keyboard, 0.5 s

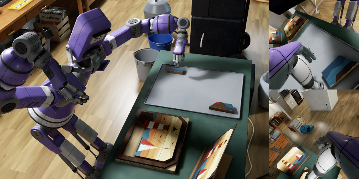R -201 648 925, 75 57 32, 13 35 -93, 96, tips 15 -12 123, 21 106 124, 4 106 125, -13 107 122. L 224 1056 1705, 20 98 5, 45 -14 88, 66, tips 15 -7 124, 24 -87 125, 6 -88 125, -10 -40 66. Base. Camera 1151, -3 59 81, 100 4 0

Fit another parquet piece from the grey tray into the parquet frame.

L> a25 f29 w24 k4 q7 j10
